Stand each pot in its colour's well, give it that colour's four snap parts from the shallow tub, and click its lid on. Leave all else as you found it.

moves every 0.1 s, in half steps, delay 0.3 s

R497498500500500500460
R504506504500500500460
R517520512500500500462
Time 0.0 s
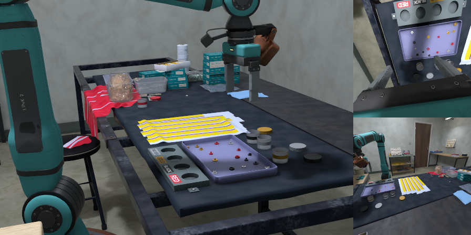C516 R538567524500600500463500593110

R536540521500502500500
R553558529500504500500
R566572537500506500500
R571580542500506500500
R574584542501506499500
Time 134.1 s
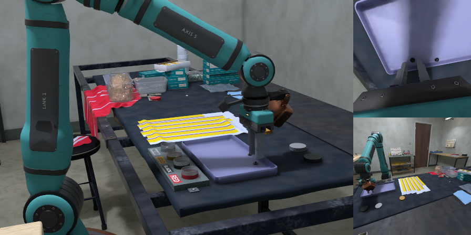C516 R548612534500600500471500596026

hold
hold
hold
R499498501500500500474
hold
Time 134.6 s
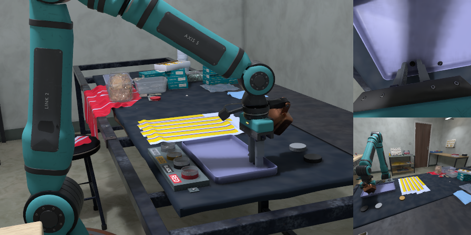C516 R548617534500600500471500596026

hold
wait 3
R497478500
R493454498
R475426497
R451412492
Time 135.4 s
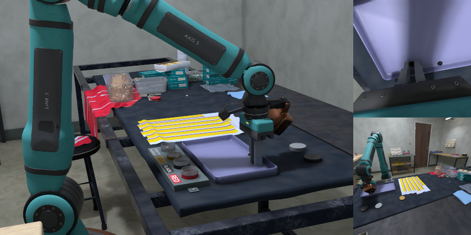C516 R548617534500600500471500596013

R418422490
R394440485
R376464483
R369482482
R366494482
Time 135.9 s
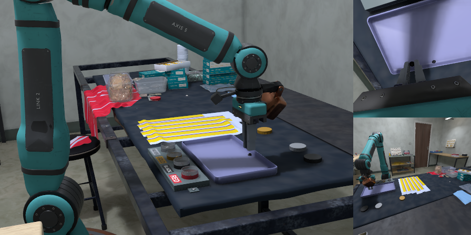C516 R540603533501600500471500596013

R367504480
R372516482
R384530484
R414542488
R449548493
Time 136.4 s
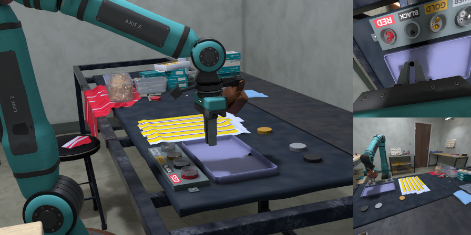C516 R513600528501600500471500596013

R477536497
hold
hold
hold
hold
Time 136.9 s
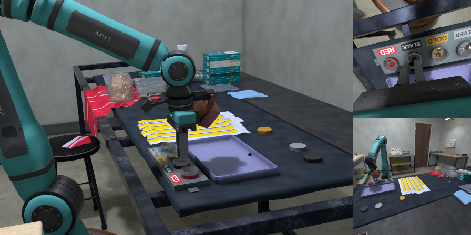C516 R499608526500600500471500596013

R499498499500500500513
hold
hold
hold
hold
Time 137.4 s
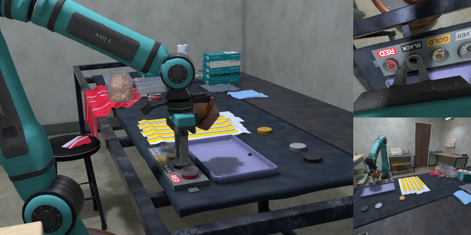C516 R499609526500600500471500596026

hold
hold
hold
R503480503
R513462507
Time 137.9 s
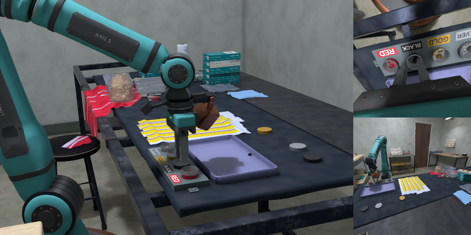C516 R499609526500600500471500596026

R541450522
R569452537
R595466550
R608478557
R613490560
R613496560
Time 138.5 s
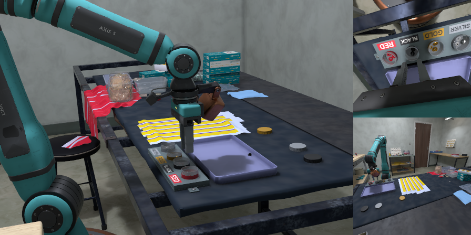C516 R507601530500600499471501596026

R613502560
R612510559
R606526556
R594542548
R563554534
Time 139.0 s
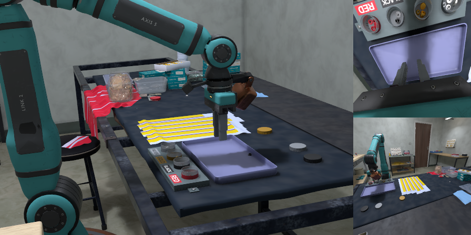C516 R530600543500600499471501596026

R534554518
R511536509
hold
R499504501
hold
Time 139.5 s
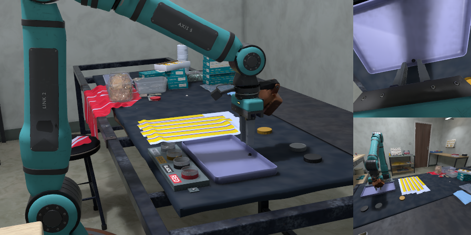C516 R545609551500600499471500596026

hold
hold
R497510500
R497522500
R497530500
R500528500
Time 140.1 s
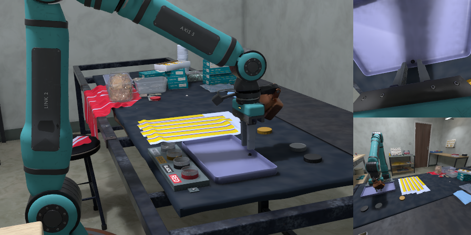C516 R546611551500600500471500596026

R500518500
hold
hold
R497498500
hold
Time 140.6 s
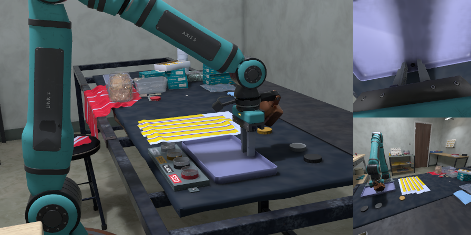C516 R546616551500600500471500596026

hold
R497498500500500500474
hold
hold
hold
hold
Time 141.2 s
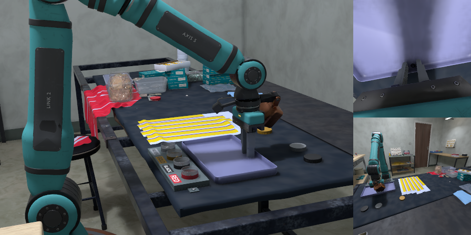C516 R545616551500600500471500596008

hold
R499474499
R494450497
R473422490
R448412478
R416424464
R393444453
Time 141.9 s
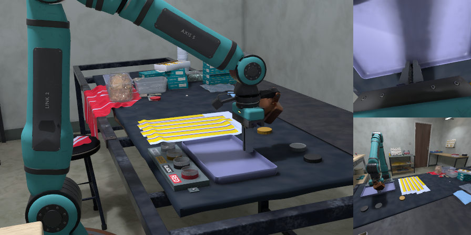C516 R544610551500600500471500596007

R379470447
R374486444
R371496444
R371504444
R375516445
